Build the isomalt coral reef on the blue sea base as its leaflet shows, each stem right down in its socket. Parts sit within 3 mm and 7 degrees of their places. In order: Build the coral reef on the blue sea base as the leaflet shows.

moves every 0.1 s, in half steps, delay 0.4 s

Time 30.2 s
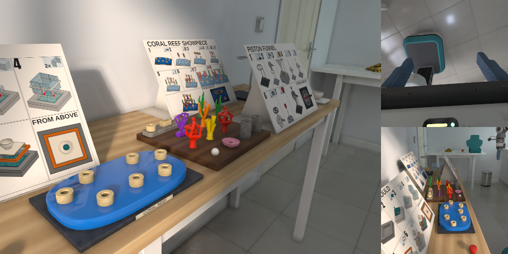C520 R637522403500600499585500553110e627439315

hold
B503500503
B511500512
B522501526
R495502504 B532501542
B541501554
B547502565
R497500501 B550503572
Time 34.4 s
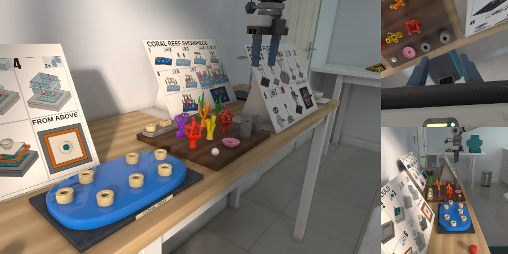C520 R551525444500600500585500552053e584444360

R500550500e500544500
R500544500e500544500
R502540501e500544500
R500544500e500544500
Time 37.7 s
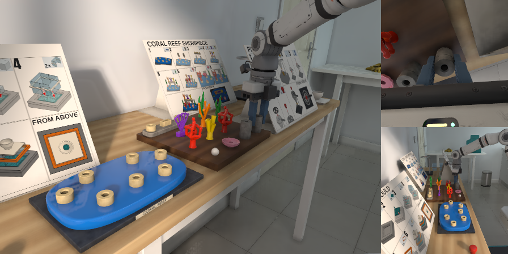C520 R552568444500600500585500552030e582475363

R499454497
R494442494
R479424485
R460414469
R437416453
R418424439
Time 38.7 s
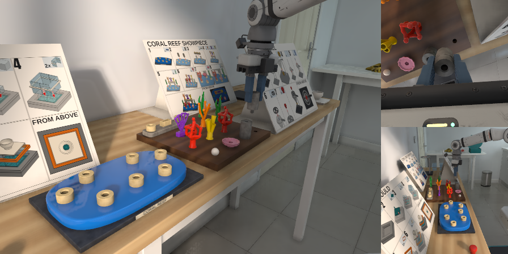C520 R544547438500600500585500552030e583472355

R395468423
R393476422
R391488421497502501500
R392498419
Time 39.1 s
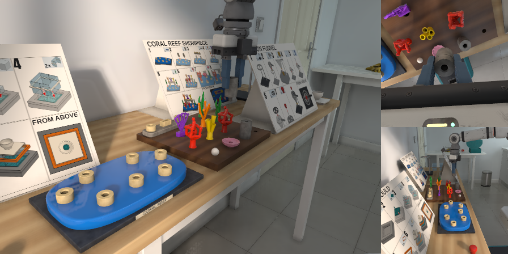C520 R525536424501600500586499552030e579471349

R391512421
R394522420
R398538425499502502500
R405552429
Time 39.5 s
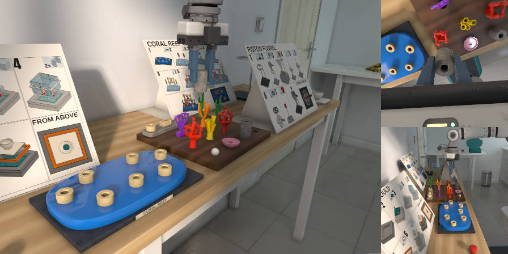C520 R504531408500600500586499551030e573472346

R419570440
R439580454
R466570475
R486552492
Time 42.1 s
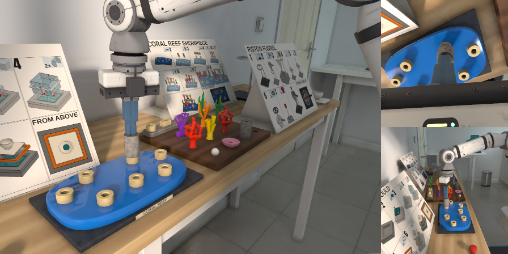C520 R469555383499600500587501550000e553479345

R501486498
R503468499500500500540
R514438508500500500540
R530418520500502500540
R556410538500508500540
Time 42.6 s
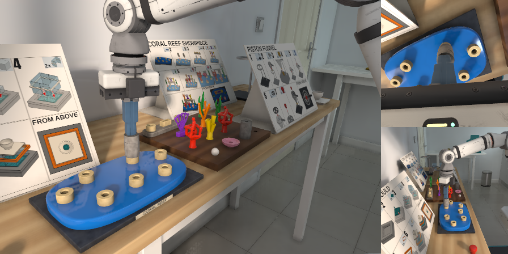C520 R469555383499600500587501550000e553479345

R578418549500512500539
R594430561500518500500
R601444565499522497500
R605456570499524497500
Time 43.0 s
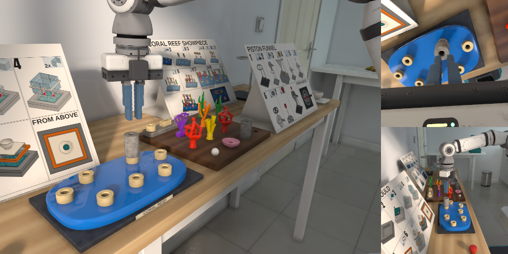C520 R472544385499600500587501549014e556478345

R607468571501524498500
R610486573501524498500
R611502571501524498500
R610520573499524497500
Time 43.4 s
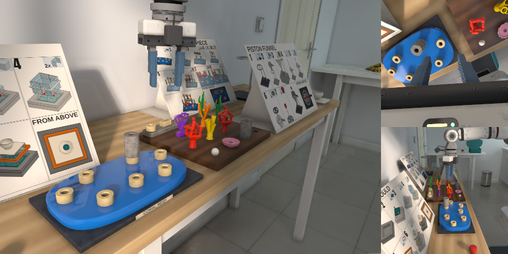C520 R489530396499600500592501539050e567473345

R609532570501524498500
R603548569501524498500
R597562563501522498500
R580580553499514497500
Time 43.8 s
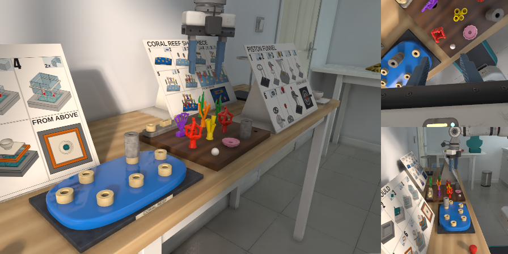C520 R511526411499600500597501523053e577471345

R561588541501508498500
R535574523
R515550509
R503524502
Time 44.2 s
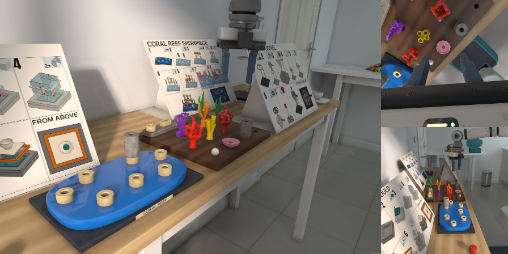C520 R532535424500600500600500507053e583470347

hold
R500502500
hold
hold
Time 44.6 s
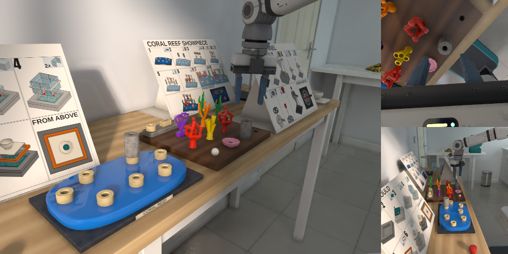C520 R541549430500600500600500503053e583471350

R500512500
R500526500500502500500
R500544500
R500556500
R500560500
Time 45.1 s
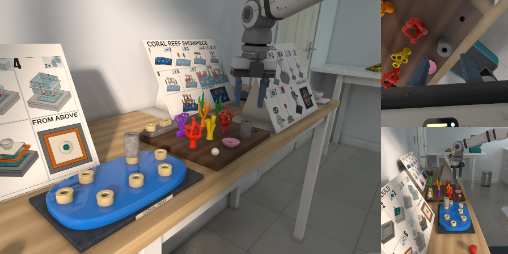C520 R541551430500600500600500503053e583471350

R500552500
R500538500
R501528498
R500514500
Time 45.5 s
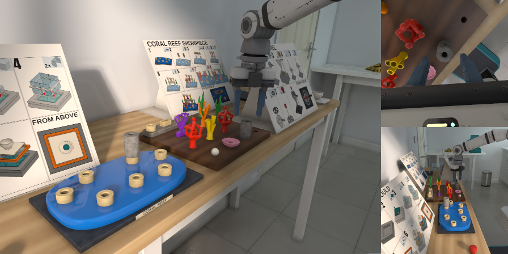C520 R541559430500600500600500502053e582471352

hold
hold
R500498500500500500460
R500500500500500500460
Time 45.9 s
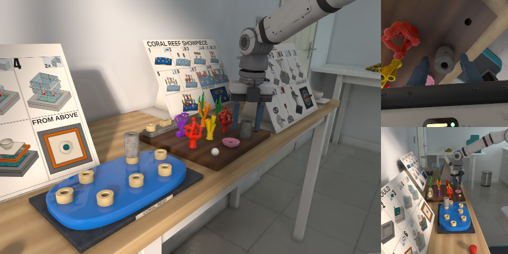C520 R541567430500600500600500502053e581472355

R500500500500500500460
R500500500500500500460
R500498500500500500462
hold
hold
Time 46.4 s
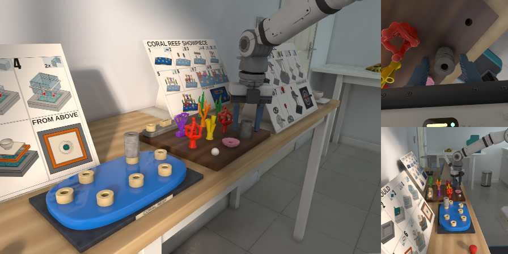C520 R541568430500600500600500502047e581472355

hold
hold
hold
R500488500
R500474500
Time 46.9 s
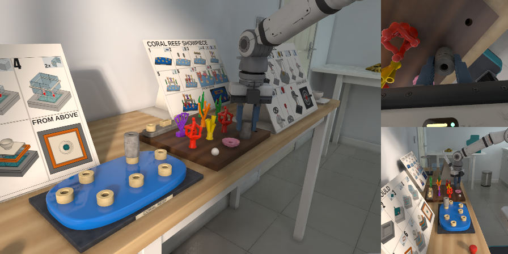C520 R541568430500600500600500502031e581472355

R499456497
R494444494
R476428481
R455416466
R433416448
R419428440497500501500
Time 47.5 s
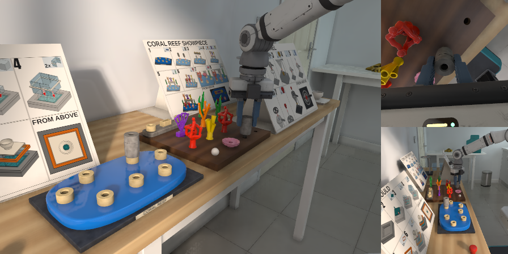C520 R541563430500600501600500502031e582472353

R410440432
R405450429
R403458425500502500500
R403464425
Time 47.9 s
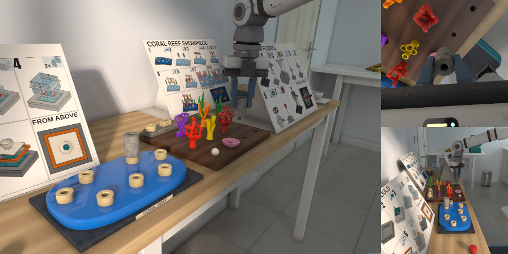C520 R533548424501600501600499502031e582470347

R401474424
R399480423
R397490422499502502500
R397500422
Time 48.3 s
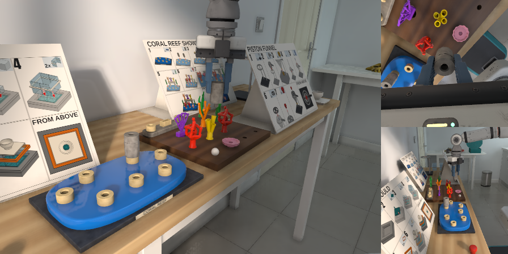C520 R514537409501600500600499502031e578470344

R397510422
R399518423
R401526424
R403534425
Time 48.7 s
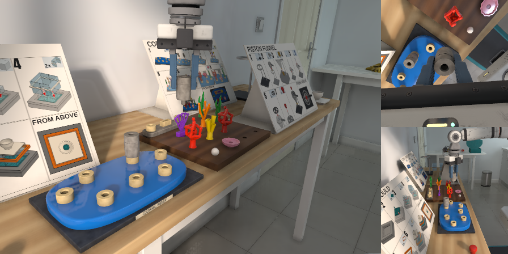C520 R494532394501600501600499501031e570472342

R404546426499502502500
R410558432
R426570444
R446576458
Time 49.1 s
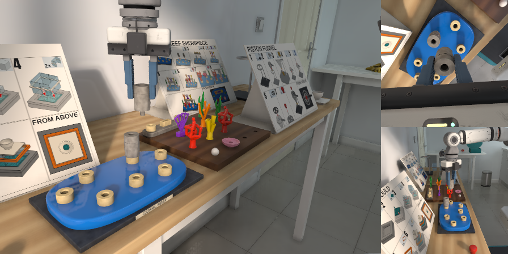C520 R474535378501600501600499500031e558476341

R469564477
R487546490
R498524499
hold
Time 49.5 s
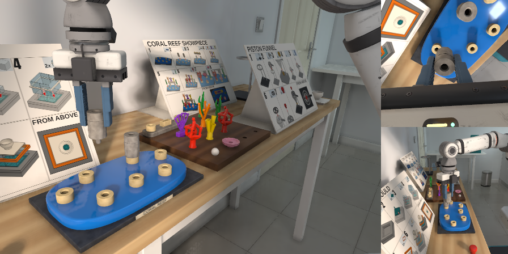C520 R456546365501600501600499500031e545483339

hold
hold
hold
hold
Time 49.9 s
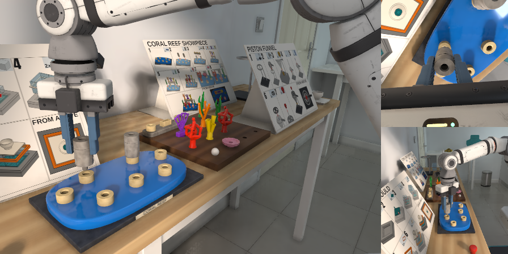C520 R452557361501600500600499500031e541485339

R502504501
R502508501
R502510501
R502510501
R500510500
R500510500
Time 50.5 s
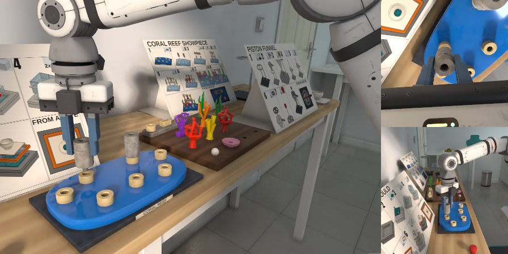C520 R452557362500600500600500500031e541485339

R500508500
R500508500
R500510500
R500510500
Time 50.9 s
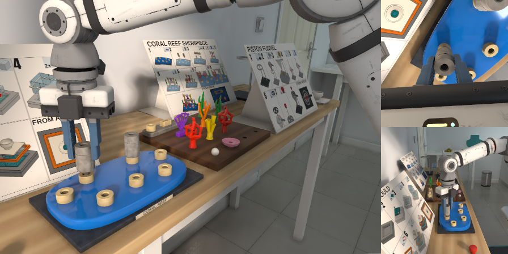C520 R452559362501600500600499500031e541485339

R500506500
hold
hold
R500502500500500500513
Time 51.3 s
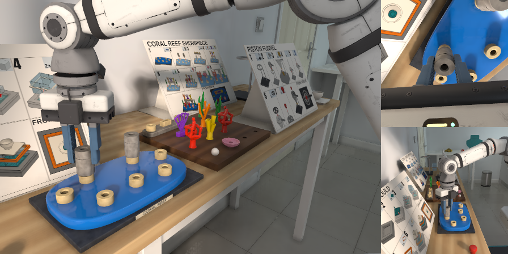C520 R452562362500600500600500500031e540485339

R500500500
hold
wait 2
R500484500
R500468500
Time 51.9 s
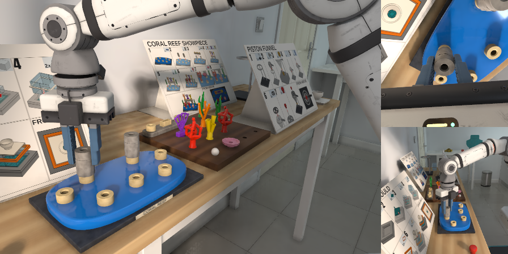C520 R452562362500600501600500500036e540486339

R502444501
R502430504500500500517
R508418521500502500500
R518416544500504500500
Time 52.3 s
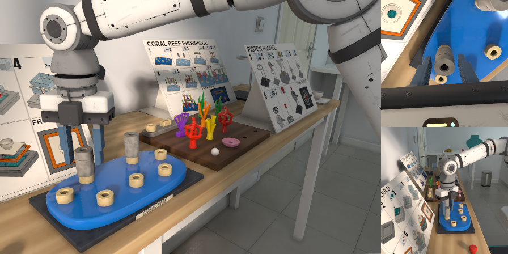C520 R452561362500600500600500500044e540485339

R530422571500512500500
R540432589500520500500
R544444601498526499500
R547456608500530500500
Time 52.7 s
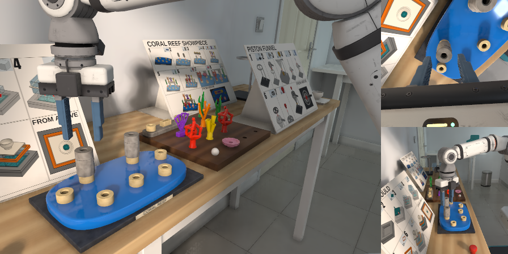C520 R453548363500600500600500499044e542484339

R553472611500532500500
R554484612500532500500
R556500613501532498500
R552514612501534498500
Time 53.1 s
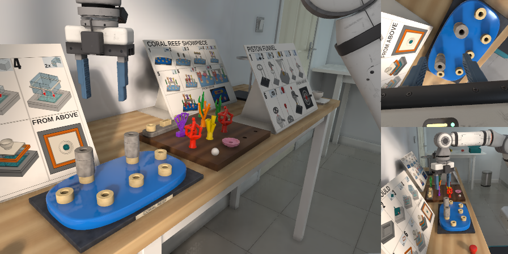C520 R460533380500600500599500487061e545483346

R547526612500534500500
R542536614500532500500
R535546612502528501500
R531556607503526499500
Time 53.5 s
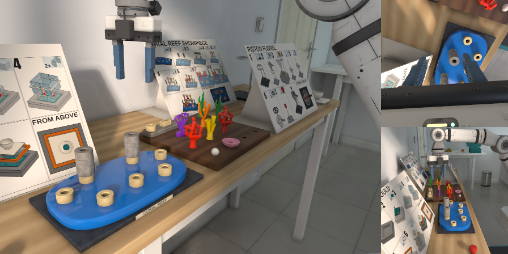C520 R470530402500600499594500465061e548484355

R524566592503518499500
R517572573500510500500
R509562543500504500500
R507542520
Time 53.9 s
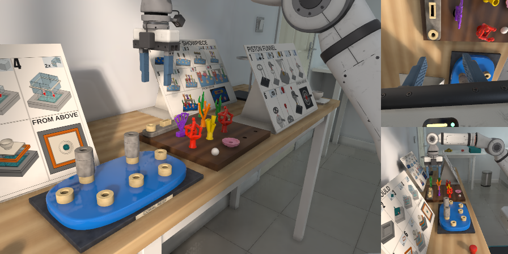C520 R479537425500600499584499445061e549489366

R502520504
hold
hold
hold
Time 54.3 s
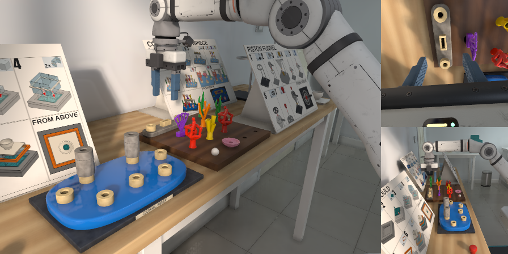C520 R483550441500600499578499438061e547496375

hold
R500514500
R500530500
R500552500
R499564502
